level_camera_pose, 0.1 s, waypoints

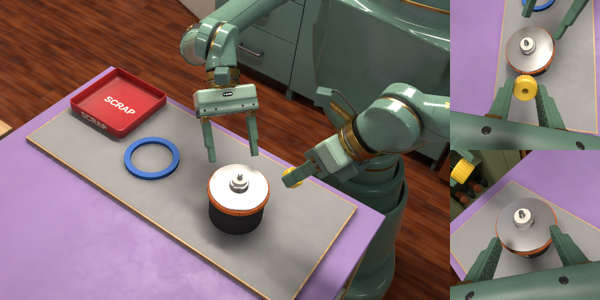R 59 714 666, 19 66 -73, -97 0 -26, 70. L 161 666 574, -55 82 14, 65 32 69, 32. Base. Camera 847, 4 73 68, 100 -6 0
R515679417519566427403500474070 L540666394445582514565532569032 B500500500

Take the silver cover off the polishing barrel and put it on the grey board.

R515677414518571432404499473054 L543666392439578515562535570022 B500500499
